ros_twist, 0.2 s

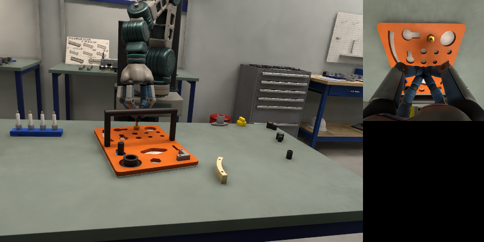R 446 -26 100, 20 6 -98, 47 87 15, 12, tips 0 -15 156, 15 0 156, 0 15 157, -16 0 157. Base. Camera 1326 -75 347, -93 21 -29, 19 98 9

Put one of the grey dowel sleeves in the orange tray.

twist: {linear: {x: 0.014, y: 0.008, z: -0.124}, angular: {x: 0.01, y: 0.00, z: -0.02}}
gripper: {position: 0.000}
thumb: {thumb_x: 0.000, thumb_y: 0.000, thumb_z: 0.000}
index: {index_x: 0.000, index_y: 0.000, index_z: 0.000}
middle: {middle_x: 0.000, middle_y: 0.000, middle_z: 0.000}
ring: {ring_x: 0.000, ring_y: 0.000, ring_z: 0.000}
cmd_vel: {linear: {x: 0.000, y: 0.000}, angular: {z: 0.00}}
